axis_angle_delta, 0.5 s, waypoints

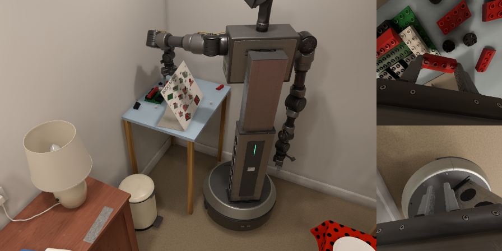R -71 -234 451, -16 0 -99, -89 43 15, 20. L 462 499 874, 0 0 -100, 36 -93 0, 62. Base. Camera -1472 482 2042, 77 -5 -63, -6 -100 0

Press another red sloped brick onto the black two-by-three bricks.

right position: 0.0 0.0 0.0; rotation: 0.92 -0.38 -0.01 0.1
left position: -10.9 7.3 0.0; rotation: 0.00 0.00 1.00 39.3; gripper: 5.2
base: 0.0 0.0 0.0
